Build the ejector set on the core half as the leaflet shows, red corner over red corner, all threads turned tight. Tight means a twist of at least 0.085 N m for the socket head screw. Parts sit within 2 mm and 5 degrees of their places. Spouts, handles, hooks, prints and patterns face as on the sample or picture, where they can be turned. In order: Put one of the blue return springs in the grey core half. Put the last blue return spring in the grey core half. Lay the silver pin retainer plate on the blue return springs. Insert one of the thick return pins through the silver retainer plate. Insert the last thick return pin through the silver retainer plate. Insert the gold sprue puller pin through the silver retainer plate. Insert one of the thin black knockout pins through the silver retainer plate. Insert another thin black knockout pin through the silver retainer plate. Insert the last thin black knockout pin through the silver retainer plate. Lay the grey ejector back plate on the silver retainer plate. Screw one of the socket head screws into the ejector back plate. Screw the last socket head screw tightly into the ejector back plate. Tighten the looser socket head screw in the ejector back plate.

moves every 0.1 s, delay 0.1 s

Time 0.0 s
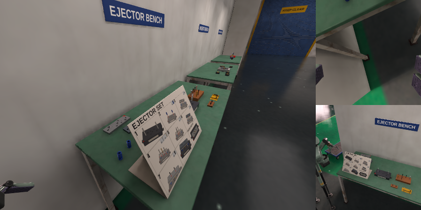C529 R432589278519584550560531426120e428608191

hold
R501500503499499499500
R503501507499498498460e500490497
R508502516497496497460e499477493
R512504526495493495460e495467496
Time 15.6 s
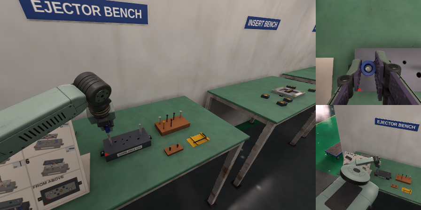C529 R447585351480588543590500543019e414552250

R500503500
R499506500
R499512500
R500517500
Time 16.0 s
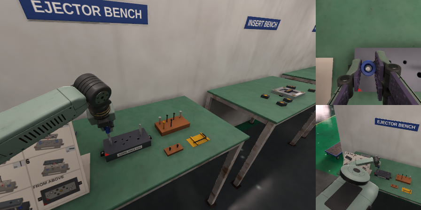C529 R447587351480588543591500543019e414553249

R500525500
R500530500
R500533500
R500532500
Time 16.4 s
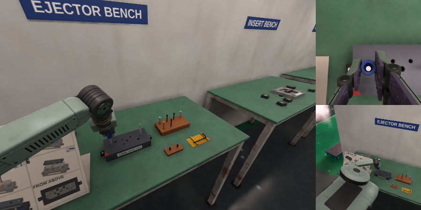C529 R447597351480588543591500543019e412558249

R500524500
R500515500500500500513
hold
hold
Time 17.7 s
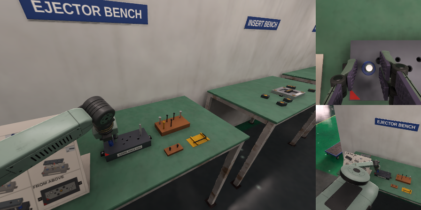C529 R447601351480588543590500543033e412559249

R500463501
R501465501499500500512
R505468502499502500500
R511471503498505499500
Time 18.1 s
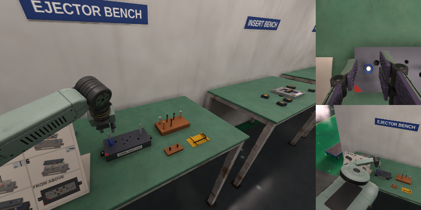C529 R448584352480588543591500542036e414551250

R519465503498508498500
R528454503497512496500
R536445500497516494500
R541442497496519491500
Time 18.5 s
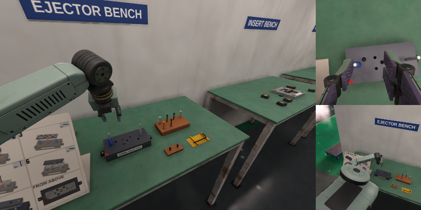C529 R458567352492591541596496527045e418545256

R544441493496522489500e510492528
R546442489497525486500
R546443484497528484500
R545444481498530482500
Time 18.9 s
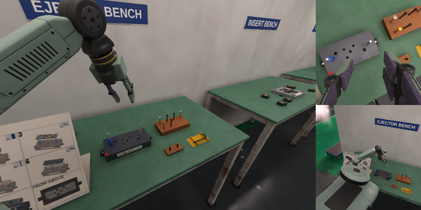C529 R477543348522591535598479493045e422542268

R545443480500531479500
R544443481502531475500
R539444480502532474500
R532446477502532473500
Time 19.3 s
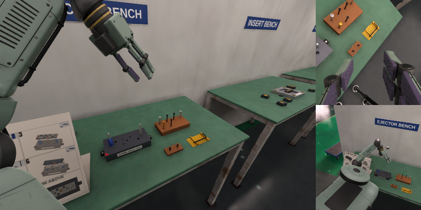C529 R494519339561577517574452454045e427543282

R525448474501533473500
R518451473501533473500
R511455473501533473500
R505458473500534473500
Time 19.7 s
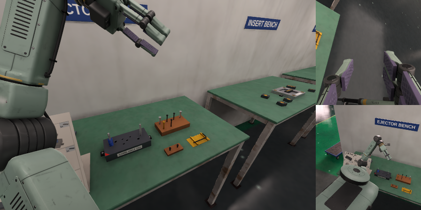C529 R502498328586549484524434429045e435547297

R498462474500535474500
R493466476500535475500
R487471477500535475500
R482475479500535476500
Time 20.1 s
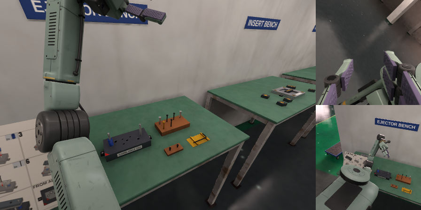C529 R499484317579519442465437431045e447552311

R478480481501535476500
R475484484502535476500
R472487486502535475500
R470489488501535475500
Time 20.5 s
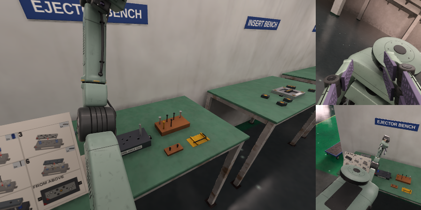C529 R490477311550501414423456454045e458555319

R468491491500534476500
R465494493500534475500
R461498496500535475500
R460503498501535475500
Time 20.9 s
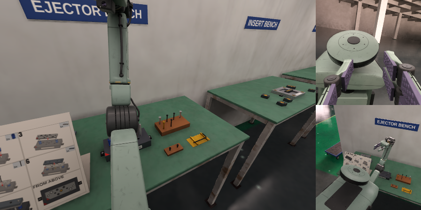C529 R474474307498493400400493503045e478559328

R458509501502535475500
R458515503503535476500
R457523506504535476500
R459529509504534476500
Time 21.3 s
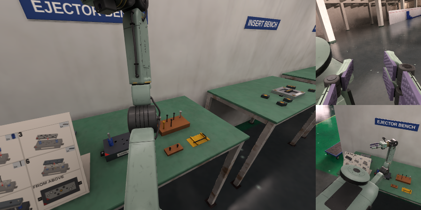C529 R457480308450506413417525550045e495561331

R461536512505534476500e535503501
R464542514506534476500
R466550517508534475500
R470556520508534474500
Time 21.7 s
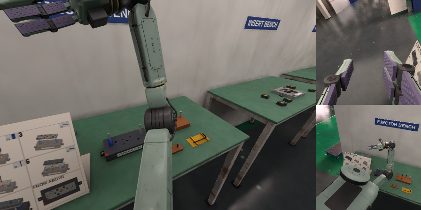C529 R443494313425530441455541579045e505562331

R477562522509533474500
R483568523510532474500e540495489
R492570522510529476500e542492486
R498572522510528476500
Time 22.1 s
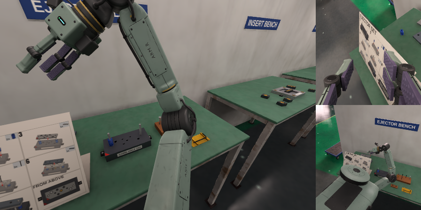C529 R434520323424563483510537592045e520561328

R506571521510526477500
R512571519510524478500
R520571516511522478500
R525567513510519479500e529487480
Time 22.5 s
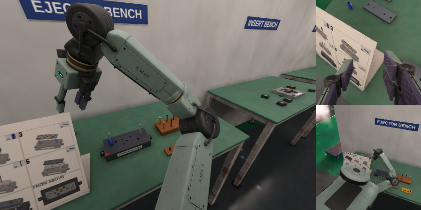C529 R438553332452585521555511583045e537558321

R527561509509517482500e527484478
R528555506508515484500
R524541503506510488500
R519530502503507490500
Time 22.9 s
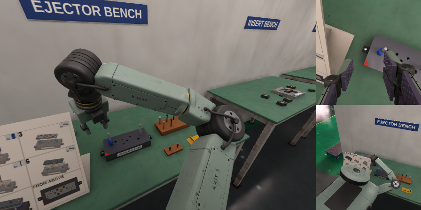C529 R448574335476590537570489571045e545554315

R510514500501504495500
R504505499
hold
hold
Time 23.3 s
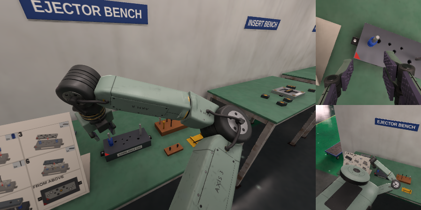C529 R452579335484590540573484567045e547553313

R499499500
hold
B503500500
B512501500
B526502500
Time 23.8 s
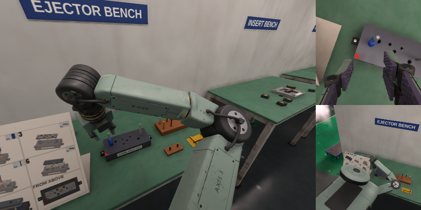C529 R452579335484590540573484567045e547553313

B540502500
B552503500
B560503499
B565503499
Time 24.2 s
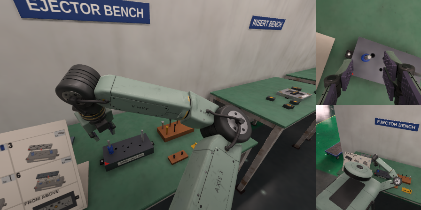C529 R452579335484590540573484567045e546553316

B566503500
B563504500
B557503500
B549503500
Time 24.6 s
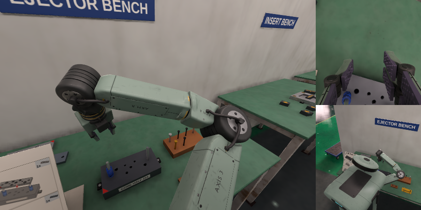C529 R452579335484590539572484567045e546553315

B537502500
B524501500
hold
hold
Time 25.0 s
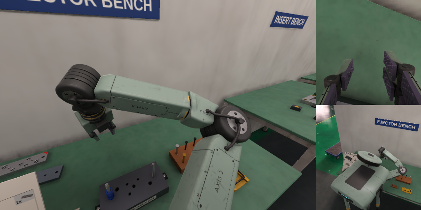C529 R452579335484591539572484567045e547553313

hold
hold
hold
hold
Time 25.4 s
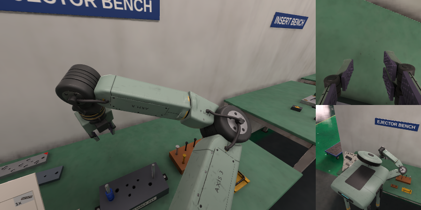C529 R452579335484590540573484567045e547553313

R500500500
hold
hold
hold
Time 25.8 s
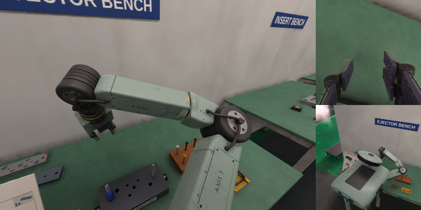C529 R452579335484590540573484567045e547553313

R494501497500499501500
R487502494499497501500
R475503489498493502500
R465504484497491504500
R454506479496488506500
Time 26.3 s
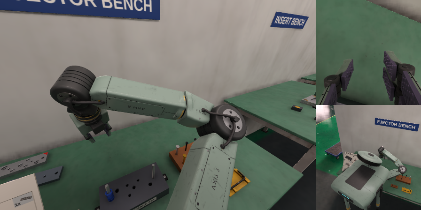C529 R447580333481591538570486570045e544553315

R448507477495487506500
R446508476496486506500
R446509474496486505500e460508519
R446511474497485505500e458510518
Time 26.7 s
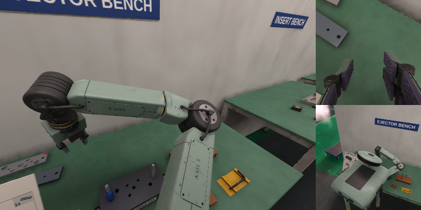C529 R424583322466590526555496584045e527555324

R447513474498486504500e457508515
R448515473500486503500e456506512
R449517473500486503500
R448518473500486503500
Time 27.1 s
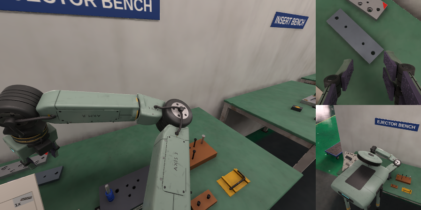C529 R402589312458589517537500593045e508558330

R450517474500487502500
R449517473501486502500
R449517473501486502500
R449518473501487503500
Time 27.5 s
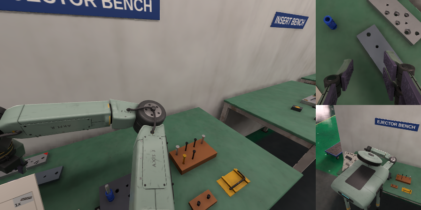C529 R381596301454588508519500598045e488560330

R449517473500487503500
R453516476500487503500
R459514479500489502500
R469511484501492502500
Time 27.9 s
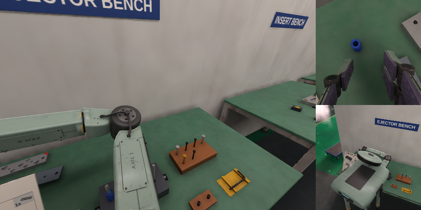C529 R361603290451587500500500600045e470565327

R480506490501495501500
R491502496500497501500
R497501499
hold
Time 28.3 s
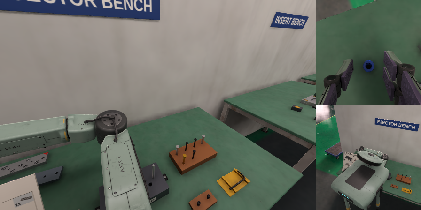C529 R354605286450587497493500600045e465566326

hold
R500503501
R499508501
R498515501
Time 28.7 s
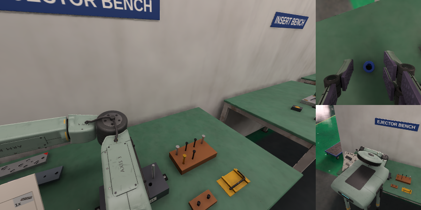C529 R354606286450586497493500600045e465567326

R498520500500500500489e499513502
R498521500
R499520500500500500471
R499514500
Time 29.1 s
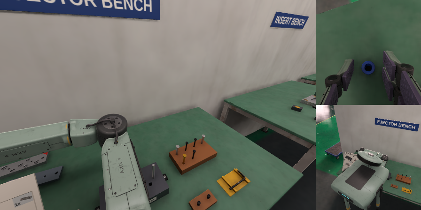C529 R353613287450586497493500600036e465572327

R500508500
hold
hold
hold
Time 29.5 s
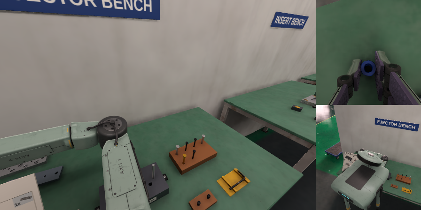C529 R353616287450586497493500600019e465573327

R500493500
R500483500
R501474501500501500500
R504471502500503499500
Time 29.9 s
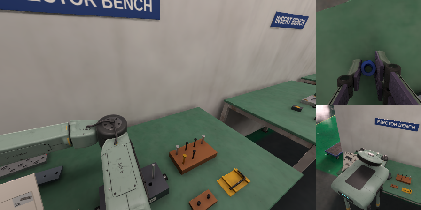C529 R353610287450586497494500600019e465570326

R512476505499507497500
R521481509498513494500
R534487515497520491500
R544489518496526488500
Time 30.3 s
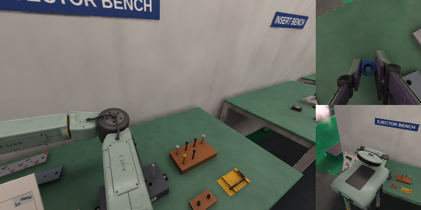C529 R361602290456590503512503599019e469562326

R549491521495530487500
R551491521495531486500
R553491522495532486500
R554491522495532487500
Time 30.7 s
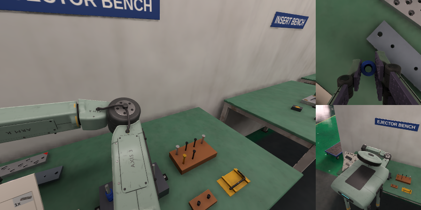C529 R382598299476597511553503585019e479553326

R554492523497531490500e532486500
R554493523499531493500e537490501
R555495524501531496500e540502505
R555496524502531499500e544503503
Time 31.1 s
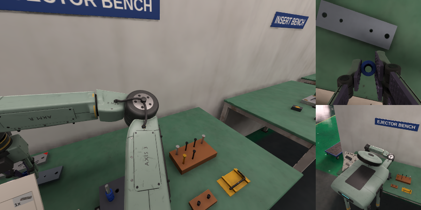C529 R404595308491598515584499554019e494549327

R555497524504531500500e548498498
R556496525504531500500
R555496524504530500500
R557496524504531501500
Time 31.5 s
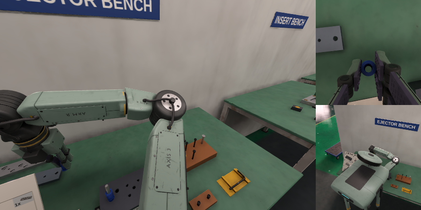C529 R424594317497598522598498519019e509548326

R557496520505532500500
R556495514505531499500e542490480
R558494505505532497500e537487477
R559493497506532496500e534484473
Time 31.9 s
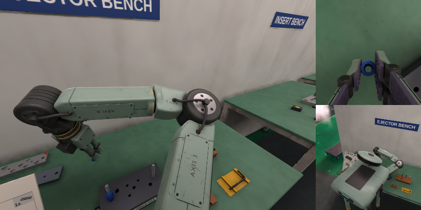C529 R447592324508596528597499475019e529544318

R558492491506532495500e531481470
R559491487506533494500e529481467
R559491485505533493500
R559492484505533494500
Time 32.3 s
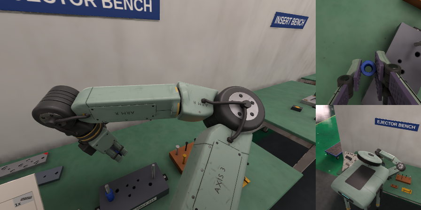C529 R471589320527592528576498435019e543538306

R554493485505530494500e526496472
R550493486505528494500e524506481
R532495491503518496500e515506489
R515498497501509498500e507501494
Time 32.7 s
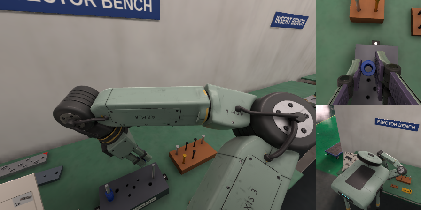C529 R493585314544588519542499409019e556536293

hold
hold
hold
hold
R501499499500497500500
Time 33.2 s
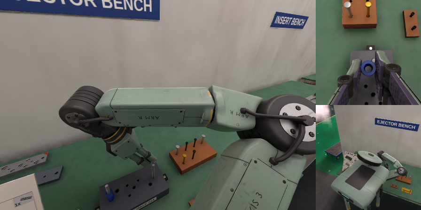C529 R494586314545587518540499408019e556536293

R503499499501493500500
R505499499501488500500e511507494
R507500499501485499500e514509491
R508499498501483499500e516512490
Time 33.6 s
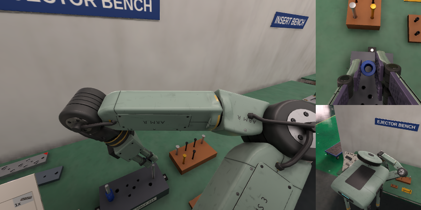C529 R496585313542587526553500415019e560539291

R508499498501484499500e518514491
R506499499501487500500e514510490
R504500499501491500500e510504489
R502500499500495499500e505499492
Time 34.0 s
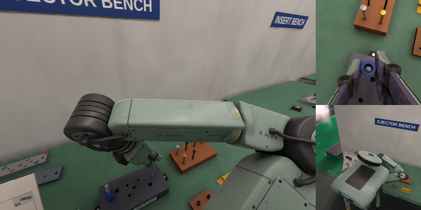C529 R498585313536586535568501427019e566543286

hold
R500500500
hold
hold
R500502501
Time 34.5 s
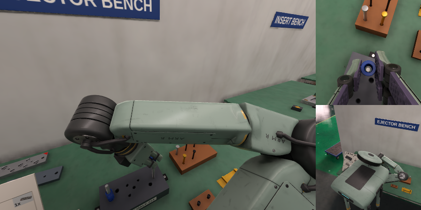C529 R499585312537586535570500428019e566542286

R500505501500501501500
R500509501500504501500
R501512501500507501500
R501518501500510500500e495502510
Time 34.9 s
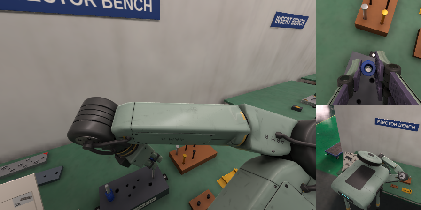C529 R499588313537586534567500425019e566542286

R500522501500513500500e493501513
R500526501500516500500e490496511
R500527501501517500500e489492508
R500526500501515500500e490494508
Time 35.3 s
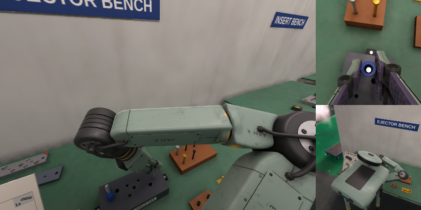C529 R499597313543587525551500414019e562541291

R499522501500513500500
R499516501500510501500
R500509501500506501514
R500504501
